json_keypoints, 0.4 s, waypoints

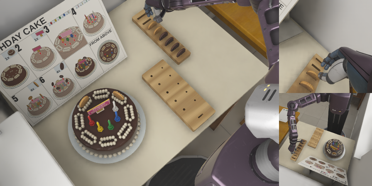R 600 -318 84, 2 0 -100, 100 -9 2, 14, tips 13 26 104, 19 53 105, 5 52 105, -8 34 55, -18 33 50. Base. Camera 140 213 991, 28 -28 -92, -72 -70 -1
{"arm": {"points": [597.4, -318.0, 203.6, 583.2, -316.6, 83.3, 617.1, -319.6, 84.1], "thumb": [12.9, 26.1, 104.1], "index": [19.4, 53.0, 105.3], "middle": [5.2, 52.5, 105.4], "ring": [-8.2, 34.2, 55.2], "little": [-18.1, 32.6, 50.1]}, "base": [0.0, 0.0, 0.000]}

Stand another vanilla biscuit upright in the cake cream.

{"arm": {"points": [597.4, -317.0, 162.7, 582.7, -315.4, 42.4, 616.9, -318.4, 43.1], "thumb": [13.0, 26.2, 104.1], "index": [19.6, 53.3, 105.2], "middle": [5.2, 52.2, 105.1], "ring": [-8.2, 34.2, 54.7], "little": [-18.1, 32.8, 49.8]}, "base": [-0.1, 0.2, 0.000]}
